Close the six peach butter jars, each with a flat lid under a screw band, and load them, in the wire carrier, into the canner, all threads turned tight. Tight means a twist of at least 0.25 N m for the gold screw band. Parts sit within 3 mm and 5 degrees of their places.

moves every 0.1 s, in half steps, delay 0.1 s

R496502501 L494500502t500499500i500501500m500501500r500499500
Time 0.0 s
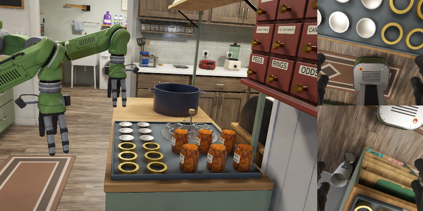C515 R428583435501600501446500584126t518426647i518574647m482574647r482426647e353548424 L462570518500600500532500405126t518574647i518426647m482426647r482574647e383525519

R510504497496498498500t500506500i500494500m500494500r500506500 L486504509500496500500t500494500i500506500m500506500r500494500
R531506487491496495500t500512500i500489500m500489500r500511500e545496507 L473506517500492500500t500488500i500512500m500512500r500488500
R561504473481490490500t500511500i500489500m500489500r500511500e566498511 L447510533500484500500t500488500i500512500m500512500r500488500
R587504454470482486500t500509499i500489499m500489499r500511499e581504514 L424516550500472500500t500491500i500511500m500511500r500489500
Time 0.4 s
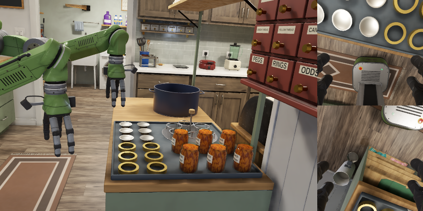C515 R434584433503600496444505583115t518435647i518565647m482565647r482435647e356547424 L459571521500600500536500407114t518565647i518435647m482435647r482565647e381526520

R611498442459474479500t500506500i500489500m500489500r500511500e590508514 L410522564500466500500t500494500i500511500m500511500r500489500
R625486438451468475500t500505500i500489500m500489500r500511500 L407524569500462500500t500495500i500511500m500511500r500489500
R630472444449464472500t500505500i500495500m500495500r500505500 L405526573500458503500t500495500i500511500m500511500r500489500
R629462456449462470500t500507500i500496500m500496500r500504500 L406526575500456503500t500494500i500510500m500510500r500490500
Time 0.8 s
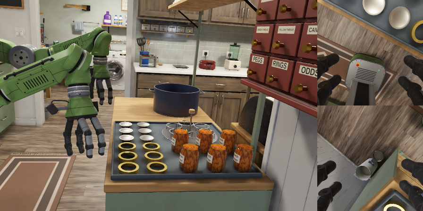C515 R463581418523591465430541559092t518444647i518552647m482552647r482448647e373549427 L437575536501600500563499422090t518556647i518449647m482449647r482551647e361536524

R623452474450460468500t500508500i500496500m500496500r500504500 L407526576500456503500t500492500i500504500m500504500r500496500
R619444493452456467500t500500501i500492500m500492500r500508500 L407526576500454503500t500492500i500504500m500504500r500496500
R611440512455454467500t500509500i500478498m500478498r500522498 L409526578500452503500t500497500i500501500m500501500r500499500e458506509
R602438530456452466500t500501500i500500499m500500499r500500499 L408526581500450503500t500496500i500513499m500513499r500487499
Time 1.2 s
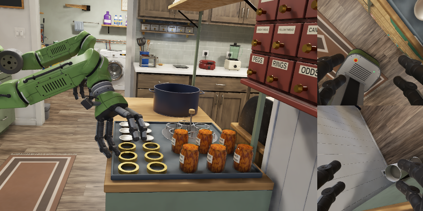C515 R490570414554567449430569518078t518449647i518543647m482543647r482457647e382551430 L418580552501600500585499448076t518547647i518455647m482455647r482545647e346541526

R592436549459450466500t500509499i500493500m500493500r500507500 L410526582501450502500t500500499i500501500m500501500r500498500
R582436565461448465500t500498500i500511501m500511501r500489501 L411526581501448502500t500496500
R569438578461448465500 L411526581500448503500i500495500m500495500r500505500
R555442589464448465500 L411526581500448503500
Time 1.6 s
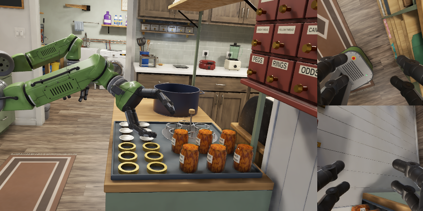C515 R510555426583537459450582472076t518453647i518545647m482545647r482455647e383552432 L399585569501600499599499484071t518544647i518457647m482457647r482542647e337544526

R539448598465446467500 L410526579501448502500t500499500
R524452605466446466500 L409526578501448502500
R505458610468446467500 L404526572501448502500
R489466613469444469500 L396526562501448502500
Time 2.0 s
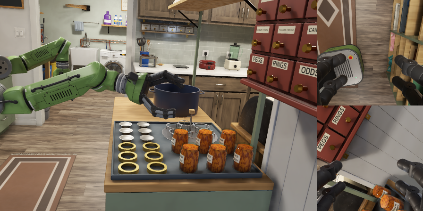C515 R517544448599509489486578440080t518451647i518548647m482548647r482452647e381555432 L380589585501600500597499522071t518543647i518456647m482456647r482544647e332547527

R474476604471448472500 L397524548501452502500
R464484592476454473500 L406522534501458502500
R460492587478456477500 L414520524500462503500
R460500574482464481500 L427516516500468503500
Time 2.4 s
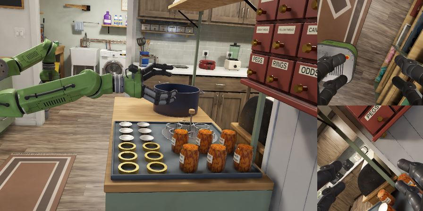C515 R512540467598493519519566428081t518451647i518548647m482548647r482452647e376555431 L362593592501600500587499550071t518543647i518456647m482456647r482544647e329549525

R461500553487472485500 L442516509500474503500
R461502547490476485500e504418499 L448514506501476502500
R458504550490476488500e508452501 L448512506501478502500e498502494
R454508554487474487500 L443514506500476500500
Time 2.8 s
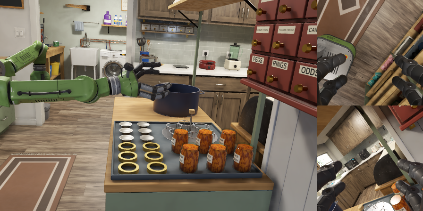C515 R504539479590485541542555428081t518451647i518548647m482548647r482452647e372540429 L348596594500600500574500568071t518543647i518456647m482456647r482544647e327551522

R428514570482462481500 L419518505500462500500
R398522584477450478500 L393524502498448501500
R374532583474444475500 L383526500498444501500
R362538575474442475500e484508493 L386524500501444502500
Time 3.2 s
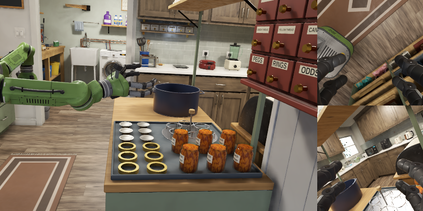C515 R488542493573482566567538437081t518451647i518548647m482548647r482452647e369537428 L331599594501600500551500586071t518543647i518456647m482456647r482544647e326552520

R353546564475440476500e482520491 L399520500500448503500e501508492
R347552553474440478500 L418518501498458501500e499498498
R343556539475440479500 L444514502498470501500e499496498
R347556525478444479500 L466510502500482503500
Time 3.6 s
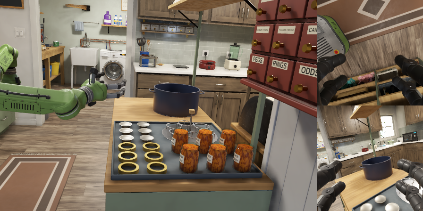C515 R455552506536488592593515466081t518451647i518548647m482548647r482452647e361539426 L311603594501600500518500598071t518543647i518456647m482456647r482544647e325554521

R365554513480452482500 L483506501
R393544505486460486500
R426530501490472490500
R456518500493482495500 L498504501500500500500
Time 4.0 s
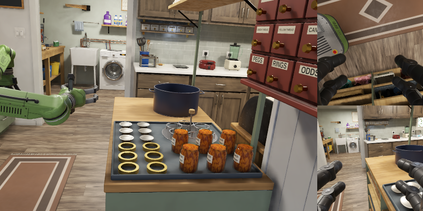C515 R427563508503499600600501497081t518451647i518548647m482548647r482452647e353539423 L309603593500600500513500599071t518543647i518456647m482456647r482544647e325554521

R477508501497490497500
hold
hold
hold
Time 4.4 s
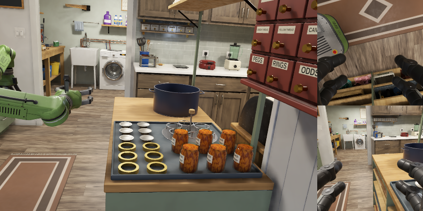C515 R424564508499500600600500501081t518451647i518548647m482548647r482452647e353539423 L309603593500600500513500599071t518543647i518456647m482456647r482544647e325554521

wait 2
R494502505 L495504504
R491502505 L495506504
L495506504
hold
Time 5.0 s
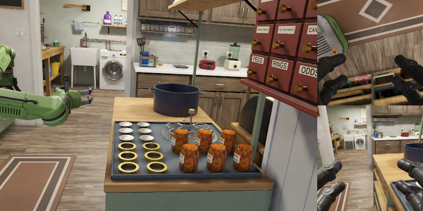C515 R424564508499500600600500501081t518451647i518548647m482548647r482452647e353539423 L309604594500600500513500599071t518543647i518456647m482456647r482544647e325554521

R497500503
hold
B500500499
B501502494
B502506486
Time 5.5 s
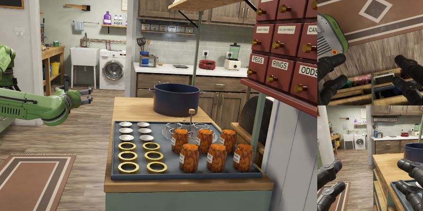C515 R424564508500500600600500500081t518451647i518548647m482548647r482452647e353539423 L309604594500600500513500599071t518543647i518456647m482456647r482544647e325554522

B502509478
B503512471
B505515463
B506518455
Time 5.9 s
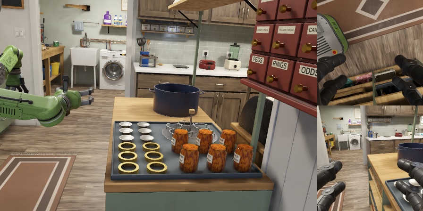C515 R426563506507500600600500493081t518451647i518548647m482548647r482452647e351539425 L318604599500600500520500598071t518543647i518456647m482456647r482544647e328554525

B507520449
B508523443
B510525438
B511526433
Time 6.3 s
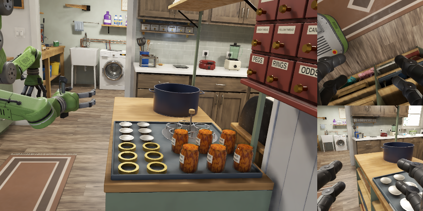C515 R433564497525500597597500475081t518451647i518548647m482548647r482452647e344540432 L344604609500600500538500592071t518543647i518456647m482456647r482544647e341554533

B512528429
B513530424
B513531422
B513532420
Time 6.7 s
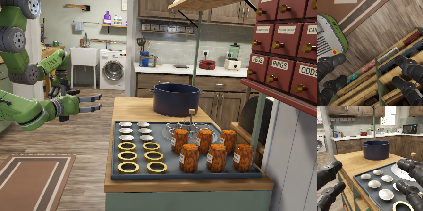C515 R440564486547501589589500453081t518451647i518548647m482548647r482452647e335539443 L378604615500600500558500581071t518543647i518456647m482456647r482544647e356554538

B513532418
B513533416
B513533417
B513533418
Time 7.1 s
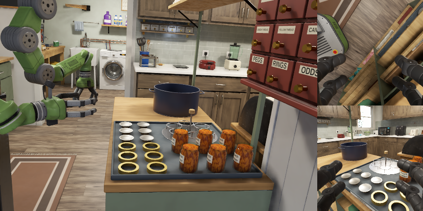C515 R441563472565500576576500435081t518451647i518548647m482548647r482452647e332539452 L409604612500600500574500567071t518543647i518456647m482456647r482544647e370554542

B513532420
B512530423
B511528426
B510527430
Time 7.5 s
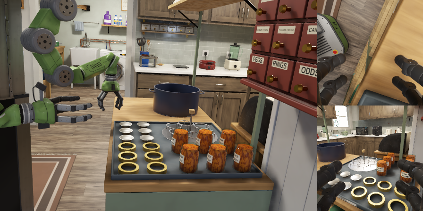C515 R441564457583500556556500417081t518451647i518548647m482548647r482452647e330539468 L448604600500600500589500545071t518543647i518456647m482456647r482544647e393554542

B510526434
B509524440
B507521447
B506519453
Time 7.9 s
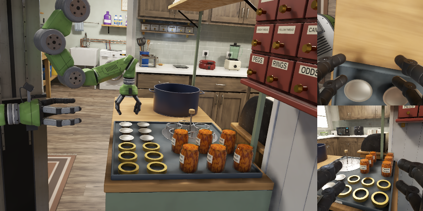C515 R439563450591501542542499409081t518451647i518548647m482548647r482452647e331539475 L469605589500600499596500529071t518543647i518456647m482456647r482544647e404554539

B505516459
B505513466
B504510474
L496504501 B503507482
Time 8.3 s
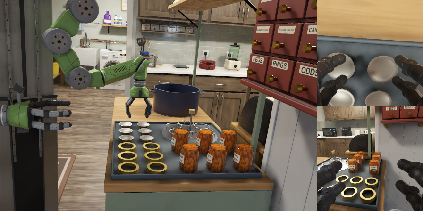C515 R435564439595500530530500405081t518451647i518548647m482548647r482452647e334540480 L483603575500600500599500517071t518543647i518456647m482456647r482544647e412553534

R498500507 B501504490
hold
hold
hold
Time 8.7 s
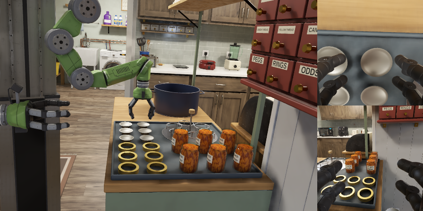C515 R435564440596500529529499404081t518451647i518548647m482548647r482452647e334540482 L485604574500600500599500515071t518543647i518456647m482456647r482544647e414553534

hold
hold
hold
hold
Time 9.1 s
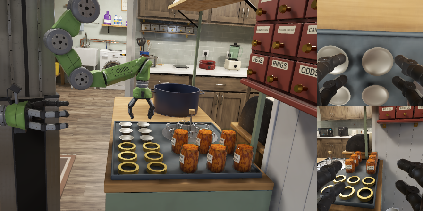C515 R435564439596500528528500404081t518451647i518548647m482548647r482452647e334540481 L485604574500600500599500515071t518543647i518456647m482456647r482544647e414553534

hold
hold
hold
R495502497 L511510494500498500500
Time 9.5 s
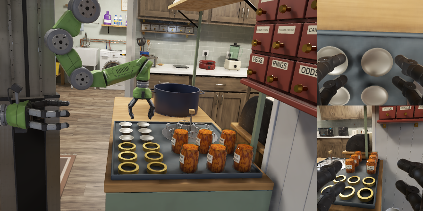C515 R435564440596500529529499404081t518451647i518548647m482548647r482452647e334540481 L485604574500600500599500515071t518543647i518456647m482456647r482544647e414553534

L524522491500494500500
L518534493
L503540497
L496536498
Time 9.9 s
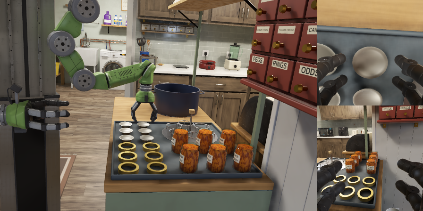C515 R435564440596500529529500404081t518451647i518548647m482548647r482452647e334540482 L489610573499600499598501518071t518543647i518456647m482456647r482544647e416556536

L494530499
L494522499502500499500
L496516498
L497512497
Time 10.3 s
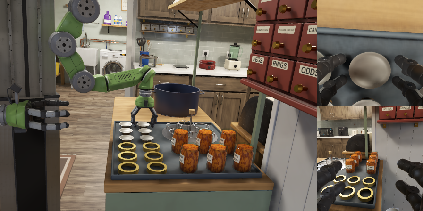C515 R435564440596500528528500404081t518451647i518548647m482548647r482452647e334540482 L489615573500600500598500518071t518543647i518456647m482456647r482544647e416557535

L496510498
L496508498
L494510499
hold
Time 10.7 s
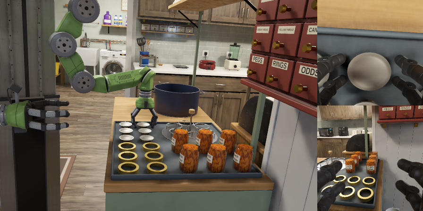C515 R435564440596500529529500404081t518451647i518548647m482548647r482452647e334540482 L489616573500600500598500518071t518543647i518456646m482456646r482543646e416557535

hold
Li500501501m500501501
hold
L494508499
L494498499r500501501
L493490498
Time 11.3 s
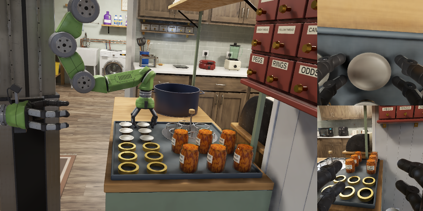C515 R435564440596500529529500404081t518451647i518548647m482548647r482452647e334540482 L489616573500600500598500518071t518543647i518456647m482456647r482543646e416557536

L496488498
Lr500499500
L495498497
hold
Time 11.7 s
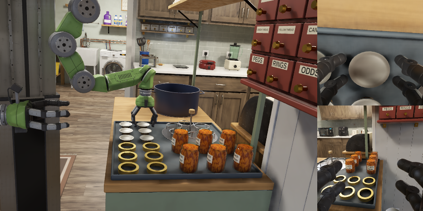C515 R435564440596500529529500404081t518451647i518548647m482548647r482452647e334540482 L489614573500600500598500518070t518543647i518457647m482457647r482544647e416557535

hold
hold
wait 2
L493502495
L492500494
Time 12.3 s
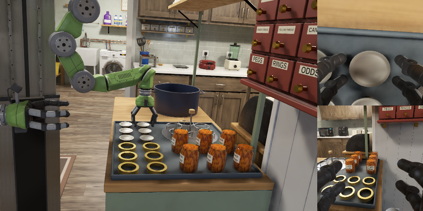C515 R435564440596500529529500404081t518451647i518548647m482548647r482452647e334540482 L489614573500600500598500518070t518543647i518457647m482457647r482544647e416557535

L493500495
hold
hold
L500506500
L501508502
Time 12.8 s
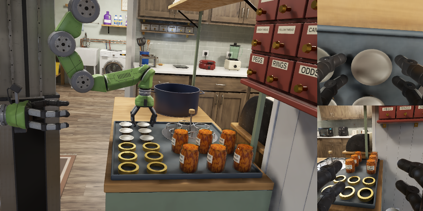C515 R435564440596500528529500404081t518451647i518548647m482548647r482452647e334540482 L489613573500600500598500518070t518543647i518457647m482457647r482544647e415557535

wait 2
L496502498
hold
Lt500497500i500502500m500502500r500498500
Lt500492500i500508500m500508500r500492500
Lt500488500i500512500m500512500r500488500
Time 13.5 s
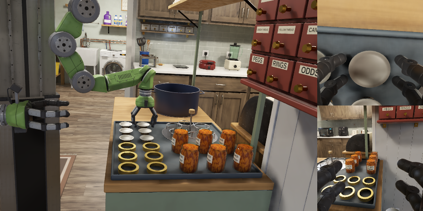C515 R435564440596500528528500404081t518451647i518548647m482548647r482452647e334540482 L489614573500600500598500518070t518543647i518457647m482457647r482543647e416557535

Lt500488500i500512500m500512500r500488500
Lt500498499i500503499m500503499r500497499
Lt500498499i500504499m500504499r500497499
L496500498
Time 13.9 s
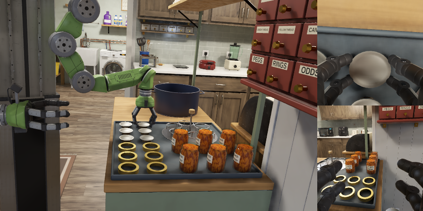C515 R435564440596500529529500404081t518451647i518548647m482548647r482452647e334540482 L489614573500600500598500518052t518534647i518466647m482466647r482534647e416557535

L496496498
L496492498t500497500
L496486498
L499482496
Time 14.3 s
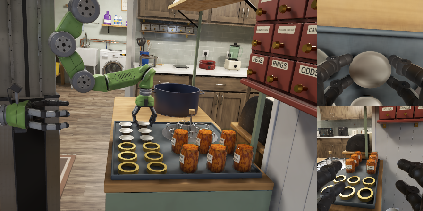C515 R435564440596500529529500404081t518451647i518548647m482548647r482452647e334540482 L489612573500600500598500518051t519533647i518467647m482467647r482534646e416556535

L515476480500504500500i500503499
L533472462500508500500
L555468441500510500500
L570464424500512500500
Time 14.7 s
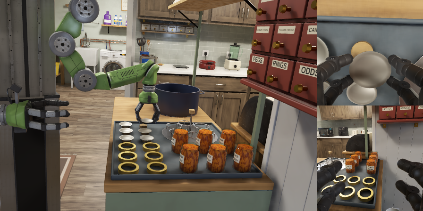C515 R435564440596500528528500404081t518451647i518548647m482548647r482452647e334540482 L497606566500600500599500513051t519533647i518467646m482467647r482534646e420555537

L579462417499512498500
L579462417499508498500
L579460417499504498500
L579460417
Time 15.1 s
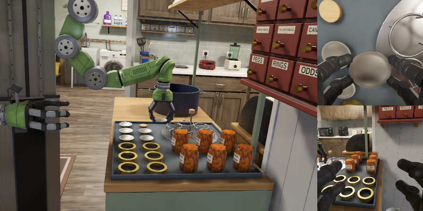C515 R435564440596500528528500404081t518451647i518548647m482548647r482452647e334540482 L515598548500600501600500507050t519533647i518467646m482467647r482534646e435551537

L578460418
L576460419
L576460419499498498500
L578462418499496498500
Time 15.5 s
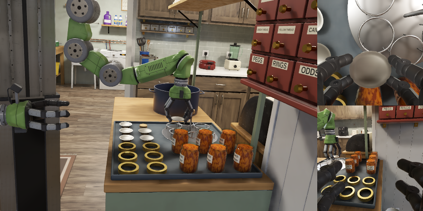C515 R435564440596500528528500404081t518451647i518548647m482548647r482452647e334540482 L530590532500600501600500507050t519533647i518467646m482467647r482534646e449547534

L578468418499492498500
L574474421499492498500
L566480430499492498500
L554484443499492498500
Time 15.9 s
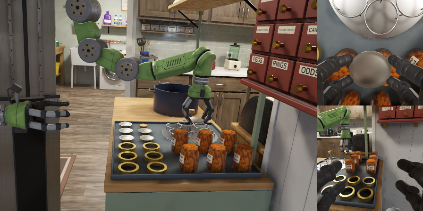C515 R435564440596500528528500404081t518451647i518548647m482548647r482452647e334540482 L548585514499600500599501512050t519533647i518467646m482467647r482534646e467538526

L535488461499494498500
L516490479
L502494493499498496500
hold
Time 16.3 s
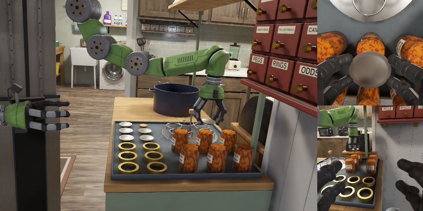C515 R435564440596500528528500404081t518451647i518548647m482548647r482452647e334540482 L557583506499600500599501516050t519533647i518467646m482467647r482534646e477531521

hold
hold
L489512515500504500500
L485526523501506502500
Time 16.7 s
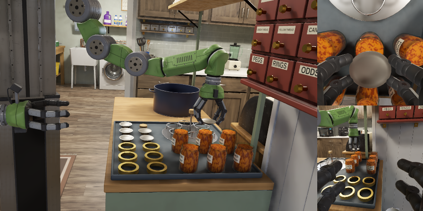C515 R435564440596500528528500404081t518451647i518548647m482548647r482452647e334540482 L557583507500600500599500516050t519533647i518467646m482467647r482534646e477531521

L486540517
L491546508
L493536504
L491518502
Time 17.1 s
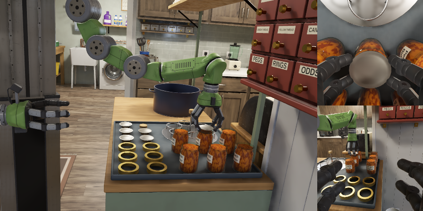C515 R435564440596500528528500404081t518451647i518548647m482548647r482452647e334540482 L556592509499600500599501514050t519533647i518467646m482467647r482534646e476535522

L491508502
L490506500
L491504502
L491504502
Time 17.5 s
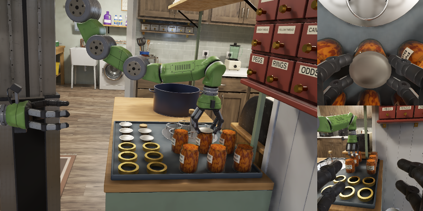C515 R435564440596500528528500404081t518451647i518548647m482548647r482452647e334540482 L556594509500600500599500514050t519533647i518467646m482467647r482534646e475536523

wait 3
Lt500499500i500501500m500501500r500499500
Lt500501500i500500501m500500501r500500501
Li500499500m500499500r500501500
Lt500502500i500498500m500498500r500502500
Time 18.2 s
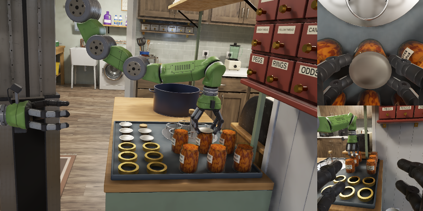C515 R435564440596500529529500404081t518451647i518548647m482548647r482452647e334540482 L556594510500600500599500514051t519534647i518466647m482466647r482535647e475536523

Lt500502500i500497500m500497500r500502500
Lt500503500i500497500m500497500r500503500
Lt500506500i500494500m500494500r500506500
hold
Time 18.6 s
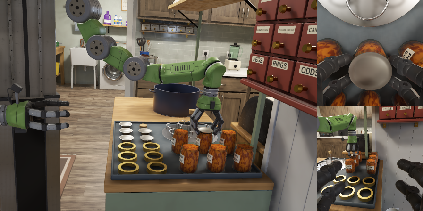C515 R435564440596500528528500404081t518451647i518548647m482548647r482452647e334540482 L556594510500600500599500514057t519537647i518464646m482463647r482537647e475536523

Lt500504500
Li500498500
L493490501
L493474501i500499500
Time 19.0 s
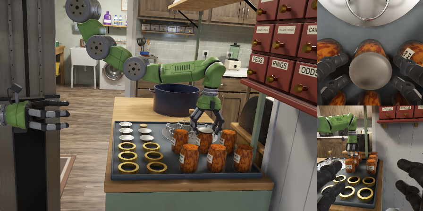C515 R435564440596500528528500404081t518451647i518548647m482548647r482452647e334540482 L556594510500600500599500514066t519541647i518460646m482459647r482541647e475536523

L479458509500502500500
L458448524500504500500
L432456540500506500500
L412478554501506502500
